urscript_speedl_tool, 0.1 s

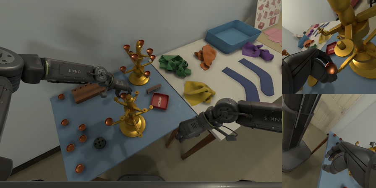R 181 549 166, 0 100 0, -97 0 -26, 20, tips 13 23 105, 20 56 105, 5 56 106, -8 34 55, -18 33 50. L -89 584 403, 0 100 0, -96 0 -28, 32, tips 12 -13 104, 20 -57 105, 5 -58 105, -9 -36 47, -18 -35 43. Base. Head 0 54. Camera 731, 0 81 58, 100 0 0

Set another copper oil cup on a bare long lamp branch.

speedl(in_tool([0.000, 0.000, 0.000, 0.00, 0.00, 0.00]), a=5) # right
rq_move(189) # right
set_thumb([0.000, 0.000, 0.000]) # right
set_index([0.000, 0.000, 0.000]) # right
set_middle([0.000, 0.000, 0.000]) # right
set_ring([0.000, 0.000, 0.000]) # right
set_little([0.000, 0.000, 0.000]) # right
speedl(in_tool([0.000, 0.000, 0.000, 0.00, 0.00, 0.00]), a=5) # left
rq_move(200) # left
set_thumb([-0.001, 0.031, 0.010]) # left
set_index([0.000, 0.000, 0.000]) # left
set_middle([-0.004, -0.013, 0.003]) # left
set_ring([0.000, 0.000, 0.000]) # left
set_little([0.000, 0.000, 0.000]) # left
set_base([0.000, 0.000, 0.00])
set_head([0.00, 0.00])
